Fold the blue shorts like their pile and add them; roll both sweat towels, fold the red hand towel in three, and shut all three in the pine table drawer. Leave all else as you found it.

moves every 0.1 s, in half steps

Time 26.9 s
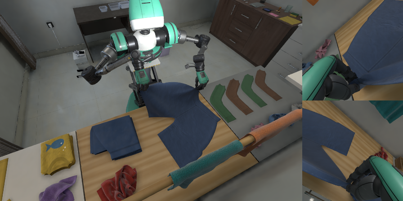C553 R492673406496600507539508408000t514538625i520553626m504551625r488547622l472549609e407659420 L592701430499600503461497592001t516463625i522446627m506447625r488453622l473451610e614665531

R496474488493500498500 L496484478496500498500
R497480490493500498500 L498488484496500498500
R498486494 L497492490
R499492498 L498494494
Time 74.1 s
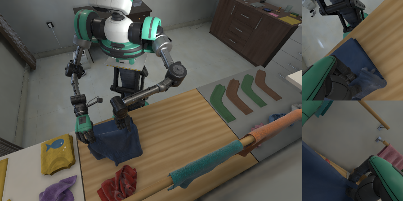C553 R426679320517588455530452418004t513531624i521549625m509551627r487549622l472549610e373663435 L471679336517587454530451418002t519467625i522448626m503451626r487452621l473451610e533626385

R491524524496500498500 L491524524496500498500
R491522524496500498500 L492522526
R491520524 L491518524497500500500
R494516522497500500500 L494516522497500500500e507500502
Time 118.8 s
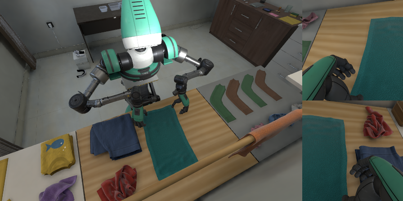C553 R493702361527593525480531407050t515514624i521579626m504579625r487580622l473582609e401667369 L547703382463593498421470554051t515486625i521420625m504420626r487420622l473418609e603672456

R513500471487466502500 L501498464493534490500
R513500471488468504500 L501498464493534490500
R515498467488468504500 L503498463493534488500
R517498465487468502500 L503498460493534488500
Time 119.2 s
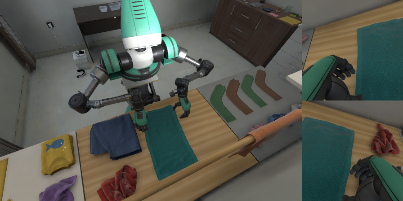C553 R495702355518596522503522403050t515514624i521579626m504579625r487580622l473582609e401666369 L548703374471596503435479573051t515486625i521420625m504420626r487420622l473418609e602672453

R517500465487468502500 L503498460492536489500
R515500467487466502500 L505498459492536489500
R516500464488466504500 L505498459493534488500
R516500461488468504500 L505498459493534488500
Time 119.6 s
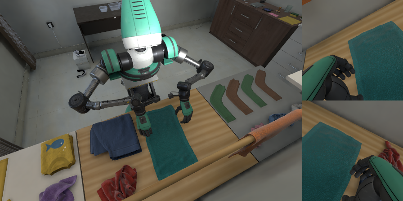C553 R499702347511598517526514405050t515514624i521579626m504579625r487580622l473582609e402666368 L549702366481598505455487589051t515486625i521420625m504420626r487420622l473418609e601671450

R517500463487468502500 L505500456493534490500
R517500463487468502500 L505500456493534490500
R517500463487468502500 L505498456493534488500
R516500461488466504500 L506498458493534488500
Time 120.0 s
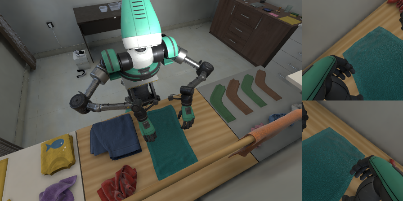C553 R502702338505599510548507413050t515514624i521579626m504579625r487580622l473582609e404666368 L551702356490599504479494598051t515486625i521420625m504420626r487420622l473418609e600671446

R516500461488466504500 L508500457492534489500
R518500460487468502500 L507500455492534489500
R518502460488476501500 L507500455493526490500
R519504459491488502500 L508500454495514494500
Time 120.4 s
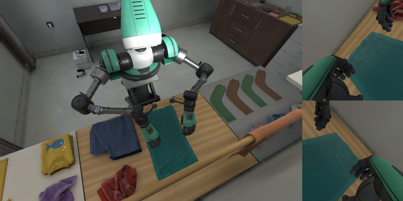C553 R505703329501600502566501425050t515514624i521579626m504579625r487580622l473582609e406666366 L553703347499600501502499600051t515486625i521420625m504420626r487420622l473418609e598671442

R520508453494502502500 L510508450498498497500
R522516449498514501500 L514514445499486498500
R525524442500522500500 L517522438499480498500
R528530437500522500500e551504488 L519528434500478500500
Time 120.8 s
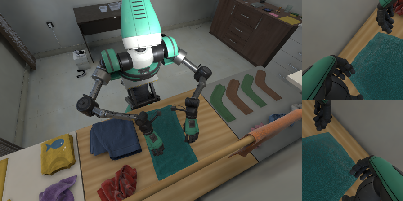C553 R510706318500600501561501421050t515514624i521579626m504579625r487580622l473582609e414668364 L556705335500600500495500600051t515486625i521420625m504420626r487420622l473418609e592671434

R530534433499522498500 L519536429500478500500
R532538429497522500500 L520540426499478498500
R533542426497522500500 L521544425497476500500e449498448
R534542425499522498500 L523544423497478500500
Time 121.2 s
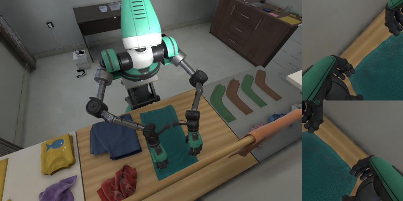C553 R517714303500600501548501412050t515514624i521579626m504579625r487580622l473582609e428669362 L560714319500600501479499598051t515486625i521420625m504420626r487420622l473418609e583672423

R531540430499520498500 L523540426497480500500
R528536440498518501500 L518536437500482500500
R520524453497514500500 L514526452499486498500e443484460
R513516468497510500500 L510516466497490500500
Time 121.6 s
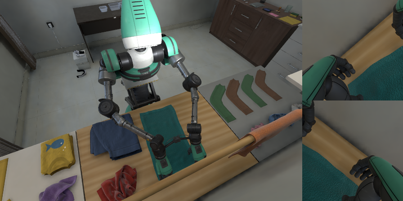C553 R522722290500600501536501407050t515514624i521579626m504579625r487580622l473582609e444670363 L564721306500600501468499595051t515486625i521420625m504420626r487420622l473418609e569670413

R505508484 L505508484497494500500
L501502494
hold
hold
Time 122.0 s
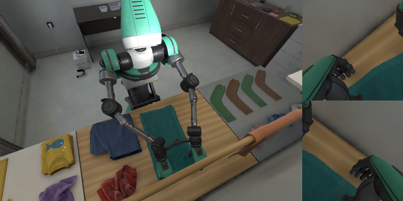C553 R523723288500600500534500406050t515514624i521579626m504579625r487580622l473582609e446670363 L565722304500600500465500594051t515486625i521420625m504420626r487420622l473418609e565669411

hold
hold
R501508502 L500508500
R503518500503500500500 L500518500503500500500
R502524499 L498524501504500502500
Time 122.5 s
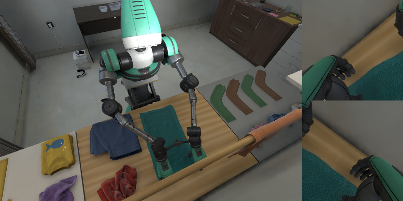C553 R523725288500600501534501406050t515514624i521579626m504579625r487580622l473582609e447671363 L565724304500600501465499594051t515486625i521420625m504420626r487420622l473418609e564669411

R500522500503500500500 L500524500
R498522501504500502500 L500524500503500500500
R501520502 L500520500
R500512500 L500512500
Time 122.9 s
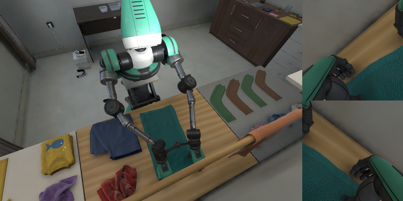C553 R523729288499600504534504406050t515514624i521579626m504579625r487580622l473582609e450672364 L565729304499600503465497594051t515486625i521420625m504420626r487420622l473418609e561670410

hold
L501500502
hold
hold
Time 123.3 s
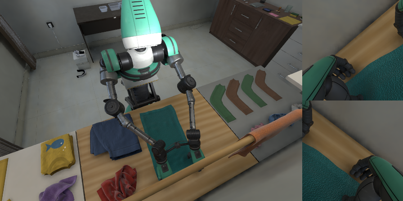C553 R523730288499600503534504406050t515514624i521579626m504579625r487580622l473582609e450672364 L565730304499600503465497594051t515486625i521420625m504420626r487420622l473418609e561670410

R500500500
R500502500 L500502500
R500504500 L500504500
R501504502 L498504501
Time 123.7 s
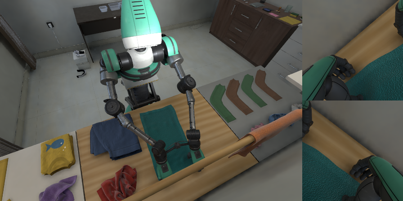C553 R523731288499600503534504406050t515514624i521579626m504579625r487580622l473582609e450672365 L565731304499600503465497594051t515486625i521420625m504420626r487420622l473418609e560670410

R500504503 L498504501
R500506503 L501506502
R500506500 L501506502
R500508500 L500506500
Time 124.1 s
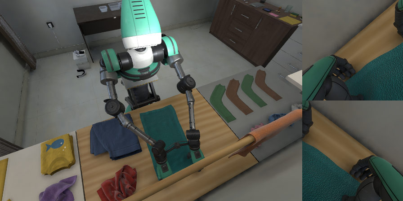C553 R523731288499600503534503406050t515514624i521579626m504579625r487580622l473582609e450673365 L565732304499600503465497594051t515486625i521420625m504420626r487420622l473418609e560671410

L500506500
L500506500
Lm500500499
Rt500501500
hold
Rt500504500i500497499m500498500r500497500l500497500 Lt500497500i500503500m500503500r500503500l500502500
Rt500505500i500495500m500495500r500495500l500495500 Lt500495500i500505500m500504500r500505500l500504500
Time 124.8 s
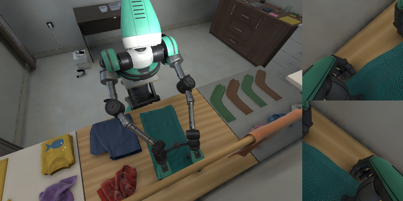C553 R523731289499600503534503406049t515514624i521578625m504579625r487578622l473580609e451673365 L565732304499600503465497594048t515485624i521422625m504422625r487422622l473419609e560671409

Rt500505500r500495500l500495500 Lr500505500l500504500
Rt500505500i500496500m500496500r500495500l500495500 L502506499500500500500i500505500m500504500r500505500l500504500
Rt500505500i500495500m500496500r500495500l500495500 Lt500495500i500504500m500504500r500505500l500504500
Ri500495500m500496500r500495500l500495500 L500508497i500504500m500504500r500505500l500504500
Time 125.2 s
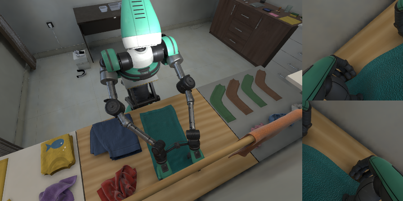C553 R523731289499600503534503406041t515517624i521573625m504573625r487572622l472574609e451673365 L565732304499600503465497594041t515484625i521428625m504427625r487428622l473425609e559671409

Rt500505500i500495500m500496500r500495500l500495500 Li500504500m500504500r500505500l500504500
Rt500505500i500495500m500496500r500495500l500495500 L502506499t500494499i500504500m500504500r500506500l500504500
Rt500506500i500494500m500496500r500495500l500495500 Li500504500m500504500r500505500l500505500
Ri500495500m500496500r500495500l500495500 Lt500494499i500504500m500504500r500506500l500505500
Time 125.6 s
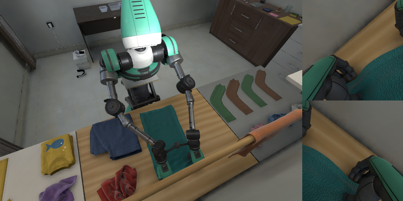C553 R523731289499600503534504406033t514519625i521568626m504568625r487566622l472568609e451673365 L565732304499600503465497594034t515481624i521432625m504432625r487435622l473430609e559671409

Rt501507500i500494500m500496500r500495500l500495500 Lt500495500i500504500m500504500r500506500l500505500
R499508498t501507500i500494500m500496501r500495500l500495500 L500508497i500504500m500504500r500506500l500505500
Rt501508500i500494500m500496501r500495500l500495500 Lt500495500i500505500m500504500r500506500l500505500
Rt500508499i500494500m500495500r500495500l500495500 Lt501494500i500505500m500504500r500506500l500505500
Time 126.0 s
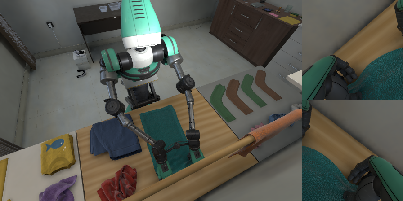C553 R523731289499600504534504406024t515523625i521561626m504563626r487560622l472561609e451673365 L565732304499600503465497594027t514479624i521437625m504437625r487442622l473436609e559671409

Rt500504499i500494499m500494499r500495500l500495500 Lt501493500i500505500m500504500r500506500l500505500
Ri500494499m500494499r500495500l500495500 Lt501496500i500505500m500504500r500506500l500505500
Ri500494500m500495500r500494500l500495500 Lt501498500i500505500m500504500r500506500l500505500
Rm500495500r500494500l500495500 L502506499i500505500m500504501r500506500l500505500
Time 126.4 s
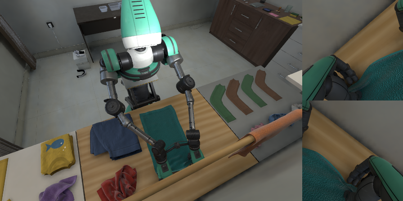C553 R523731289499600504534504406016t515524624i521555626m504556625r487553622l472555609e451673365 L565732304499600503465497594021t514478625i521443626m504442625r487449622l472442609e559670409

Ri500495500m500495500r500494500l501495500 Li500505500m500504501l500506500
Ri500493499m500495500r500495500l501495500 Li500506500m500505500r500503499l500506500
Ri500493498m500495500 L502508499i500506500m500506500l500506500
Rm500495500l500497500 Li500507499m500506500
